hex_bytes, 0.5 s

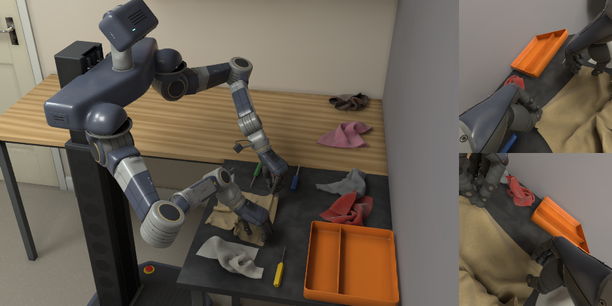R 72 1103 1263, 4 100 5, 98 -3 -20, 30, tips 14 24 124, 21 70 126, 4 70 125, -13 70 122, -28 72 109. L 133 1058 1425, -1 100 -6, -77 3 64, 0, tips 15 -45 123, 21 -50 126, 6 -48 125, -12 -47 122, -28 -49 109. Base. Camera 1129, -1 54 84, 100 1 0

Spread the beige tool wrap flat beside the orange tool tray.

7F47F88A48057FE81CAF6800800800800800800800800800800800800800800800800800800800800800FFB800800800800800800800800800800800800800800800800800800
